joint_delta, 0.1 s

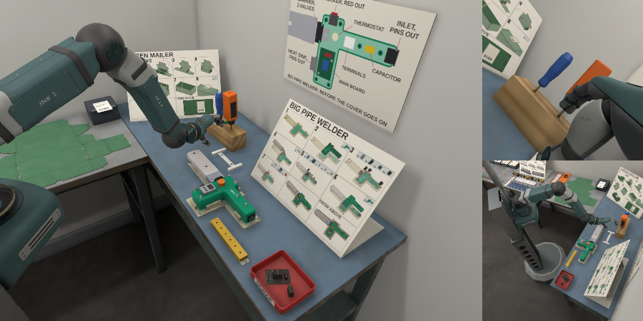R joints 25 66 92 -49 0, 707 -286 889, 52 -24 -82, 74 -35 57, 72, tips 15 3 125, 21 90 125, 4 90 126. Torso joints 720. Base. Camera -263 -524 1520, 79 11 -61, 14 -99 1

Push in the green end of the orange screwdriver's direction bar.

R497511469518499501t500500500i500500500m500500500 B500500500
